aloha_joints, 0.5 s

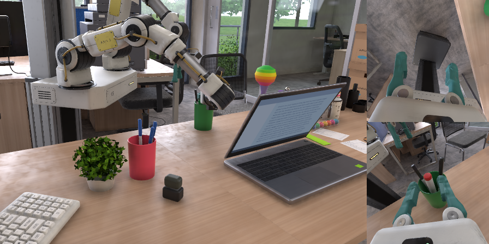R joints 13 63 7 68 -126 -98 45, 506 -80 886, -34 91 -25, 94 35 -1, 33. L joints -20 2 -9 131 0 47 11, 351 121 906, 0 0 -100, 0 -100 0, 72. Torso joints 569. Camera 651 -1212 1171, -19 93 -32, 98 21 3
[-0.350, 0.029, -0.153, 2.293, 0.005, 0.821, 0.194, 1.00, 0.224, 1.096, 0.127, 1.188, -2.194, -1.719, 0.781, 0.46, 0.569]

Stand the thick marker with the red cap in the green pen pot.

[-0.350, 0.031, -0.153, 2.294, 0.005, 0.817, 0.193, 1.00, 0.344, 0.887, 0.128, 1.332, -2.242, -1.833, 0.792, 1.00, 0.570]
